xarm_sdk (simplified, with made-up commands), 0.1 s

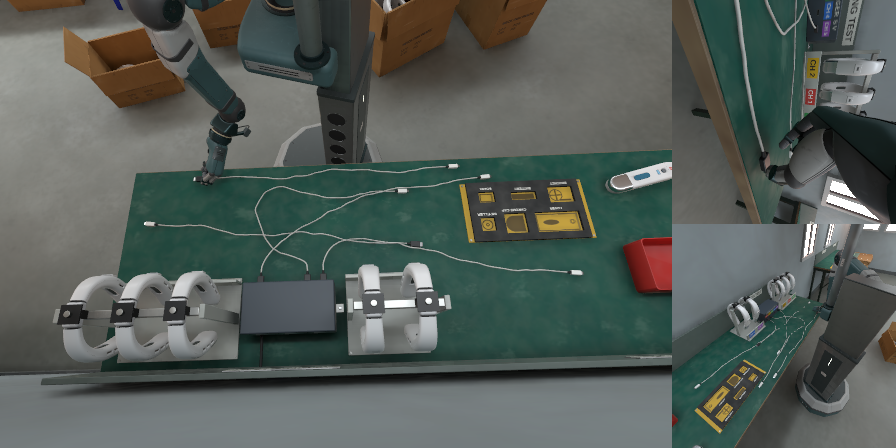R 253 424 29, 67 27 -70, -37 93 0, 18, tips 15 24 124, 15 70 126, 6 44 75. Base. Camera -312 791 989, 12 -31 -94, -96 -27 -3
arm.set_servo_cartesian([253.3, 423.5, 28.6, 179.9, 46.0, -158.3])
arm.set_gripper_position(162)
arm.move_thumb(14.9, 23.8, 124.1)
arm.move_index(15.3, 70.3, 125.5)
arm.move_middle(6.4, 43.9, 74.5)
base.move(0.0, 0.0, 0.0)

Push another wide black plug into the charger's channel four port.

arm.set_servo_cartesian([263.5, 427.2, 18.4, 179.9, 45.9, -159.0])
arm.set_gripper_position(163)
arm.move_thumb(15.1, 24.0, 124.1)
arm.move_index(15.2, 70.4, 125.5)
arm.move_middle(6.4, 43.9, 74.8)
